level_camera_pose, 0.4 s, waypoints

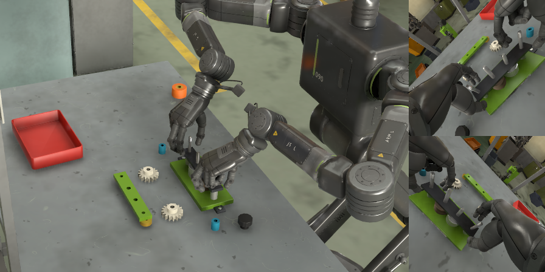R 18 1034 1454, 3 100 -6, -74 -2 -67, 48, tips 15 15 124, 24 78 125, 6 78 125, -10 40 66, -21 39 60. L 83 1049 1315, -3 100 7, 99 2 14, 48, tips 15 -15 124, 23 -78 126, 6 -78 126, -10 -40 66, -22 -40 59. Base. Camera 1106, 3 57 82, 100 -6 0
R504758613503600494426498433048t500500500i500500500m500500500r500500500l500500500 L521762579497600507599502514048t500500500i500500500m500500500r500500500l500500500 B500500500

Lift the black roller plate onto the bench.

R505762613503600494426498433048
